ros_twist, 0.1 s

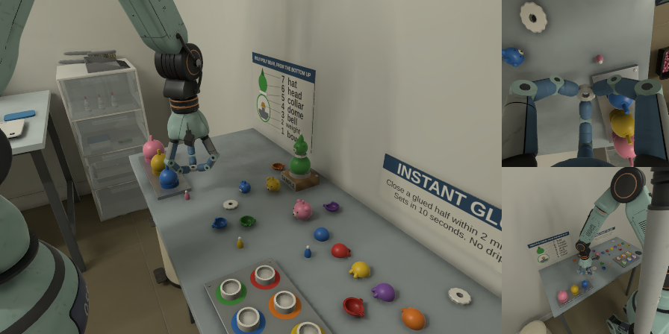R 326 187 861, 0 -1 -100, -70 71 0, 21, tips 0 -18 131, 17 9 131, -15 9 131. Base. Camera 145 -501 1239, 38 79 -47, 89 -45 -4

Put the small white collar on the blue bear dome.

twist: {linear: {x: -0.123, y: 0.125, z: 0.025}, angular: {x: -0.02, y: 0.00, z: -0.47}}
gripper: {position: 0.006}
thumb: {thumb_x: 0.000, thumb_y: 0.000, thumb_z: 0.000}
index: {index_x: -0.006, index_y: 0.014, index_z: -0.008}
middle: {middle_x: -0.012, middle_y: -0.008, middle_z: 0.002}
cmd_vel: {linear: {x: 0.000, y: 0.000}, angular: {z: 0.00}}
